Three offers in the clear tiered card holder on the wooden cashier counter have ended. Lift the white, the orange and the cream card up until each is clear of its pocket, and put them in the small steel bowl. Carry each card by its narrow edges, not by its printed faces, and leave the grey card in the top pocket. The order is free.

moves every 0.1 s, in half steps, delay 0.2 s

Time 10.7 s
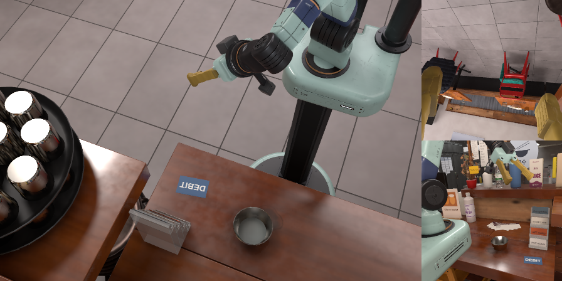C561 R497694405454573550427501432100e555644415

hold
R498510495496500494500
R494524489490500488500
R489544479483502478500
R484562468473504470500
R481578461464508465500
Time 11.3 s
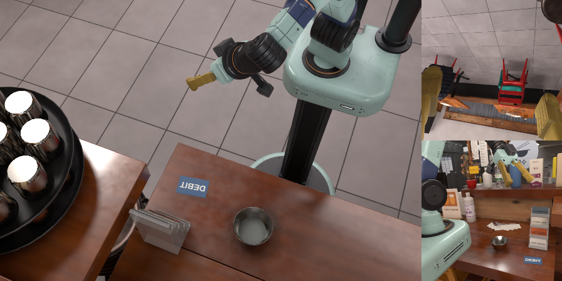C561 R496699403461580545426502432100e552645414

R478590455457512462500
R477596453454514463500
R477598453451518466500
R477596453451524473500
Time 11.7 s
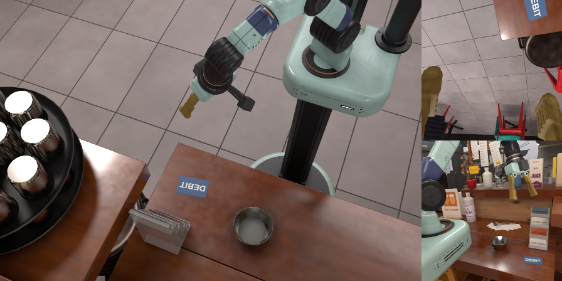C561 R492718394488597521422504438100e540652411

R475594452450528479494
R475594452451534483500
R474594450454540487500
R472592449458546493500
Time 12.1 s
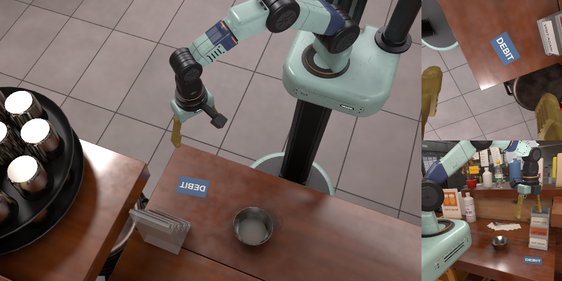C561 R487738384506599486411499454099e527663412

R470592450461552496500
R468590449467556498500
R466586449473560498500
R465576452479562498500
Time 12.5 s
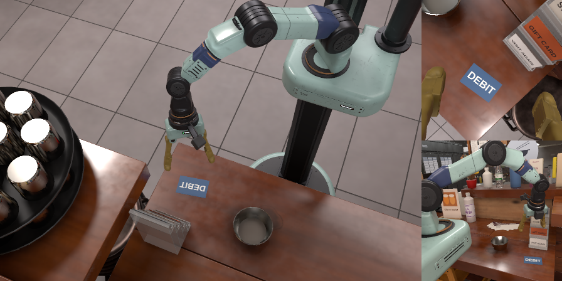C561 R480758373501591458401496490094e519675412

R469564458485558499500
R475546465490546498500
R483530472494532498500
R489516483496520499500
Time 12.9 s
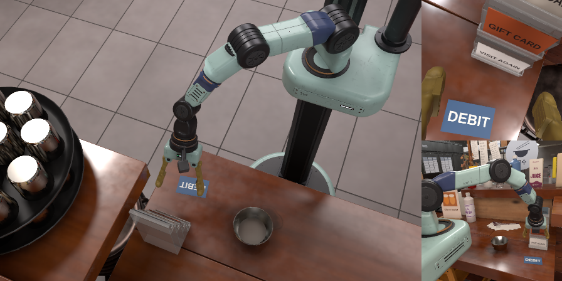C561 R474772364484585451405499530094e517687408

hold
R499500497
hold
hold
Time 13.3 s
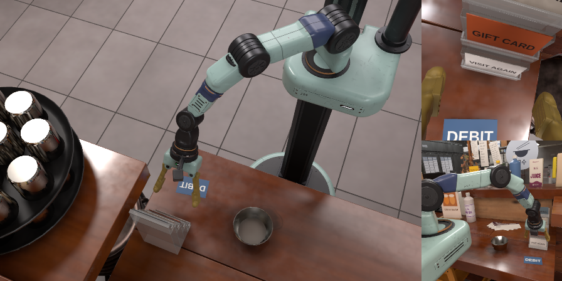C561 R472774362480585451408500538094e518689407

R497506492
R491518479497500501500
R486530469497500503500
R485536466495500502500
R487532472
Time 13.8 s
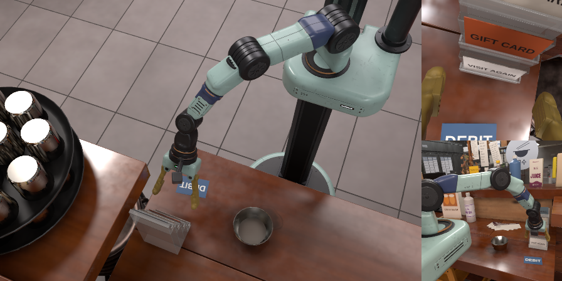C561 R471777359480584450408500538094e518696406

R492524482497500501485
R497514492
R499506497
hold
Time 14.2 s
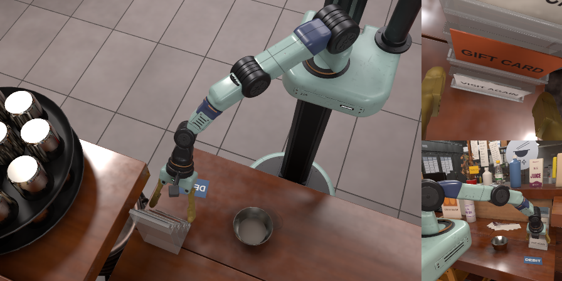C561 R469783354479583448408500538094e520707405

hold
hold
hold
R498488499
R498476499
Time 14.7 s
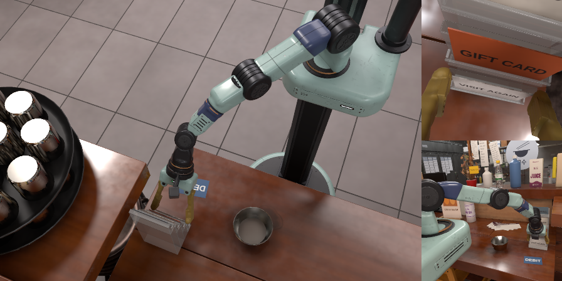C561 R469783354479583448408500538084e520707405

R500466500
R506458502
R522452510501502496500
R539450521502504490500
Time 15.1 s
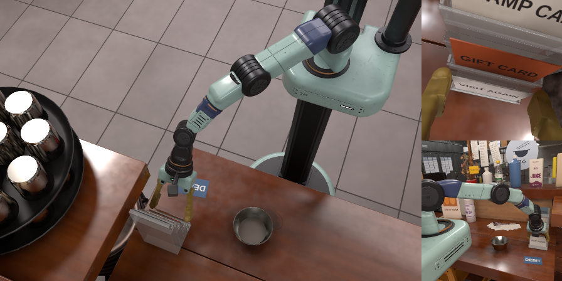C561 R469778354478583448408500538084e519698404

R563456526502506479500
R581464524503508469500
R589474515503510465500
R586482505503512463500
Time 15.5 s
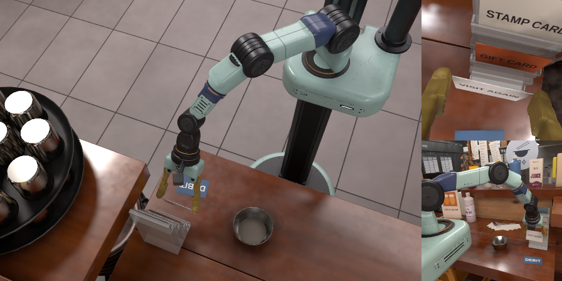C561 R479768358485585450410509542084e520680405

R581486496503512463500
R579490489503510463500
R579494483503510465500
R579498477503512465500
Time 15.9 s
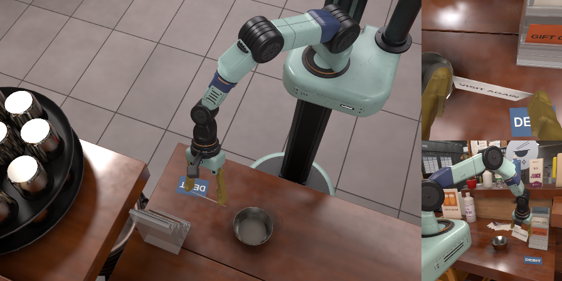C561 R496763358502588452419529550084e524673404

R579506468502512467500
R575514460501510468500
R555520463502506479500
R532522473500502489500
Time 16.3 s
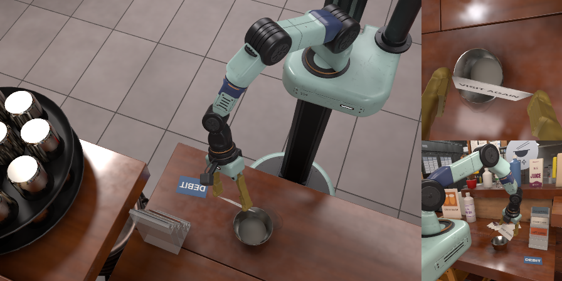C561 R513764353519586453433547557083e527674399

R513516488
R503506497499500497500
hold
hold
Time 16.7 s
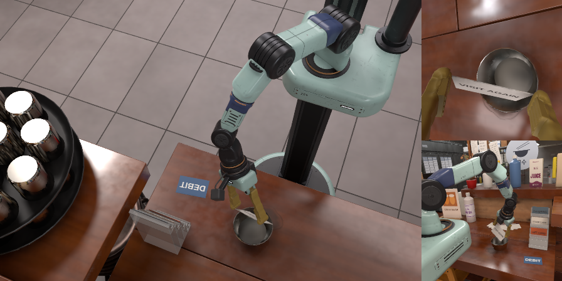C561 R519767348525584453437551559084e528677396

R505510493
R509522488
R511534483
R510538478
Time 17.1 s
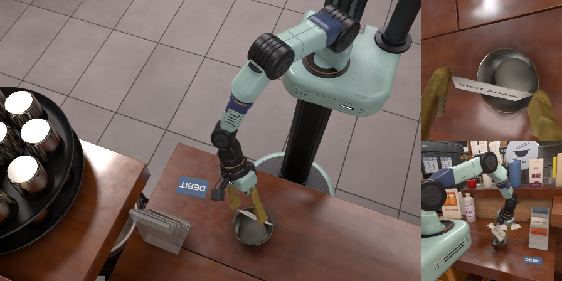C561 R520769347525584452438552558084e528679395

R509532482
R506522490
R504510495
hold
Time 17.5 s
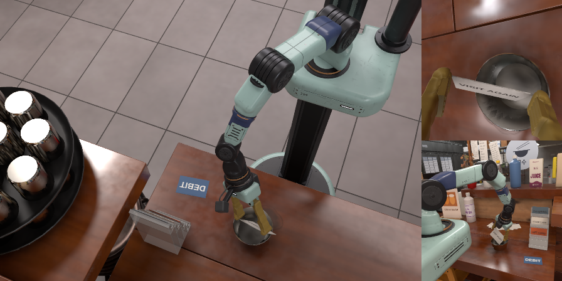C561 R522776343525584453438552559083e528686392

hold
R500500500500500500511
hold
hold
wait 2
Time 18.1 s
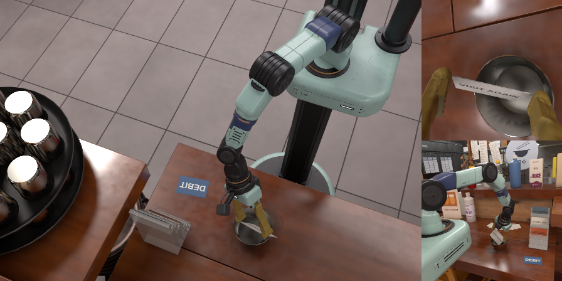C561 R522777343525584452438552559084e529686392

hold
hold
hold
R490484509501500503500
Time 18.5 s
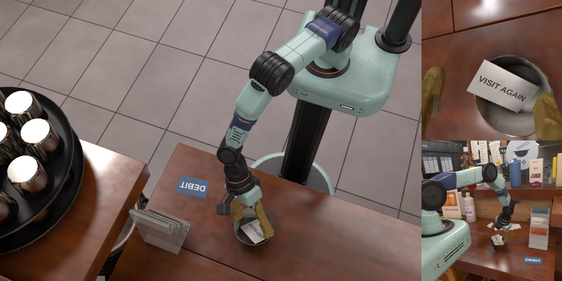C561 R522777343525584452438552559095e529686392

R477468521500498506500
R453458529499494515500
R431456534497492525500
R422462530498490533500
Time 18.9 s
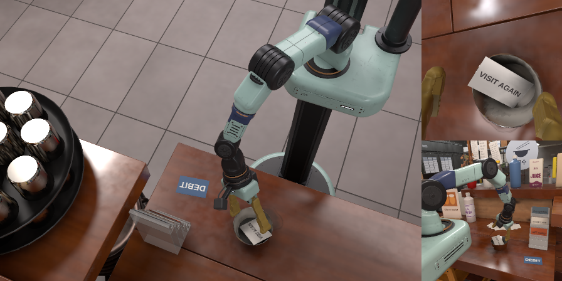C561 R517771347521585453434548557095e527680395

R420472525497488535500
R420480519498486538500
R420482514498486538500
R418486512497488537500
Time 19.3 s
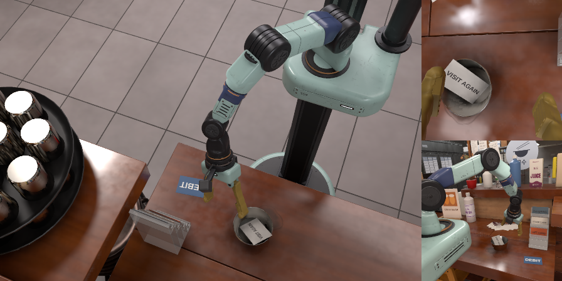C561 R500764352504588452419531550095e525675401

R414490508497488537500
R408496501497490535500
R406500494497490531500
R426504487498494521500
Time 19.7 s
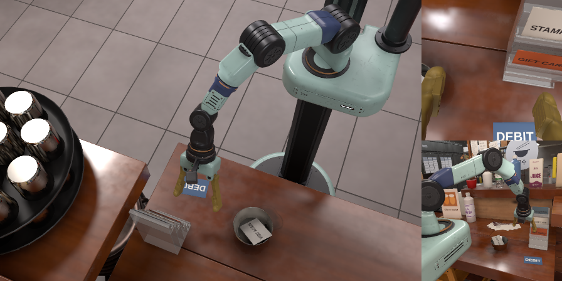C561 R482762354486585449409509541095e522678403

R450506485500498511500
R475506488
R491502495
R501500498499500502500
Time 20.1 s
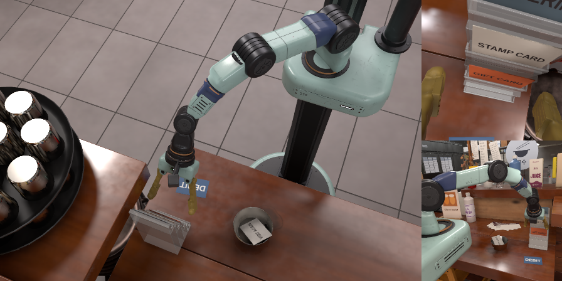C561 R470763352479583449408501538095e520686404

hold
hold
R493506495
R486514492
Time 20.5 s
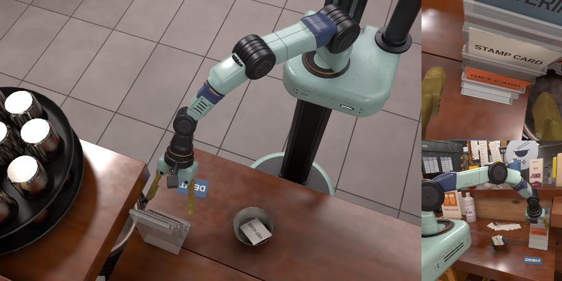C561 R470763352479583448408500538095e520686403

R486522492
R486522491
R490520488
R494516489500500500484
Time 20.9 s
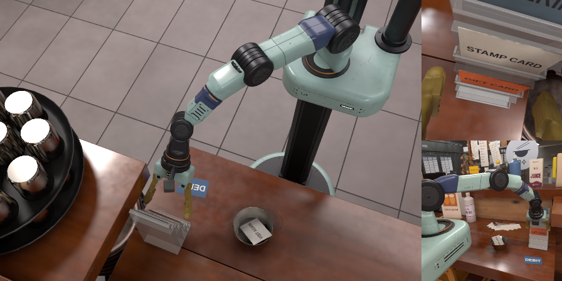C561 R467767350479583448408500538095e519695403

R498510493
R499504497
hold
hold
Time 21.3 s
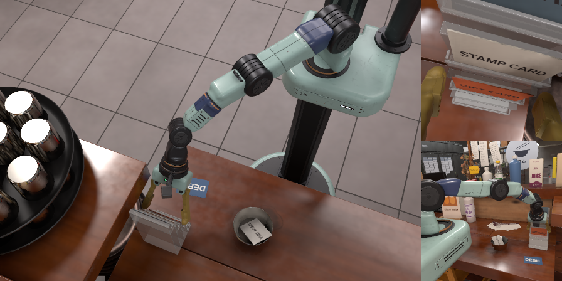C561 R467769348479583448408500538085e520701403

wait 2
R500488500
R500476500
R504466501
R510464506
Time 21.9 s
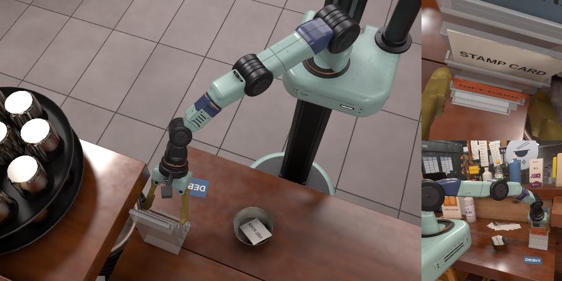C561 R467768349479583448408500538084e520698403

R530468518500500496500
R553476529500502489500
R575484533502508479500
R587490529504510472500
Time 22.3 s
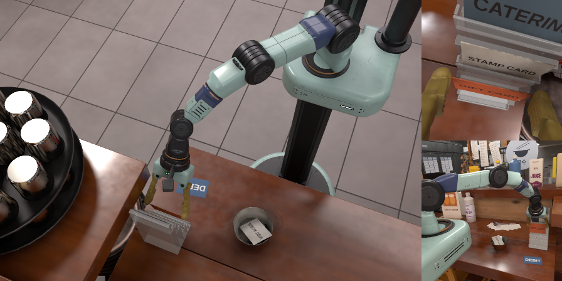C561 R471761351480583448408502539084e521683404

R589496519505510465500
R584500511503510463500
R578502502503512463500
R576504497503512465500
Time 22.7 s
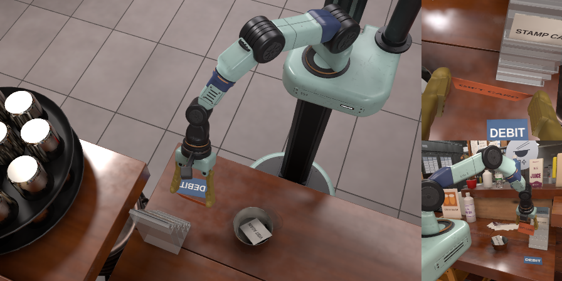C561 R488759356493587451413519546084e524672404

R578508491503512465500
R581512484503512465500
R579518477502510467500
R573524470503508471500
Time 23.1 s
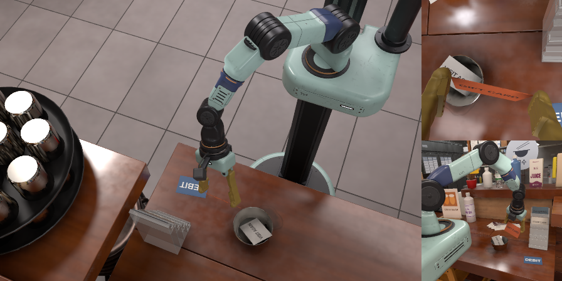C561 R505760355511587452425539554084e527671402

R553528473502506479500
R529526479501504487500
R513516488
hold
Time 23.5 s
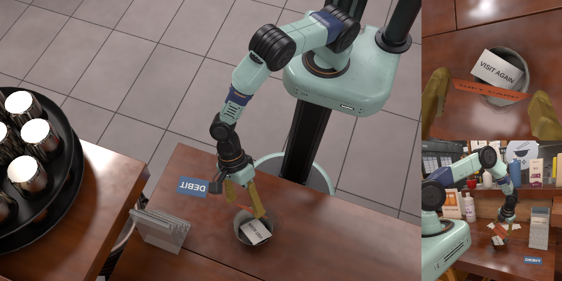C561 R518765349524585453437550559084e528676397

hold
hold
R502512494
R505524487
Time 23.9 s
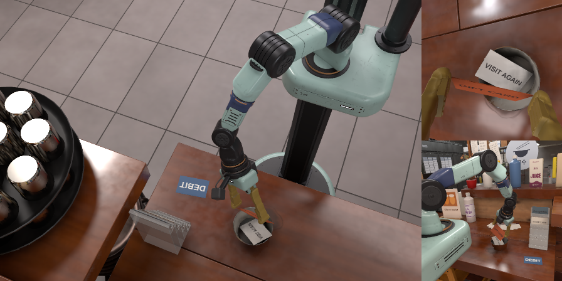C561 R519766348525584453438551559084e528676397

R508534479
R509538478
R509532482
R507522488
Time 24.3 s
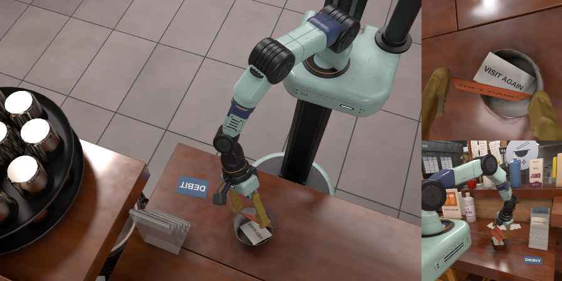C561 R521772345525585453438551559084e528683394

hold
R501502498
hold
hold
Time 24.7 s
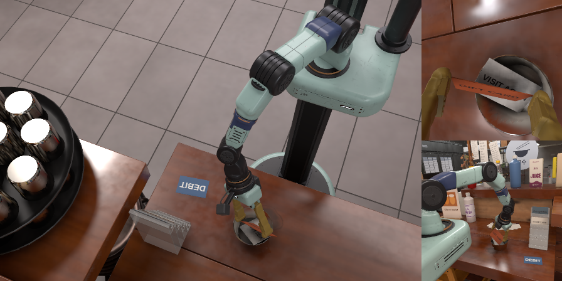C561 R522776343525585453438551559084e529685392

R500500500500500500510
hold
hold
hold
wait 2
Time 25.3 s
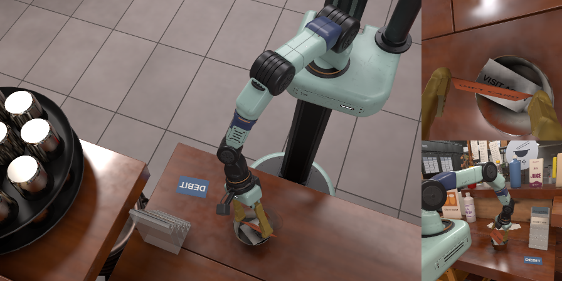C561 R522776343525585453438551559094e529685392

hold
hold
R491486507
R481470516499498504500
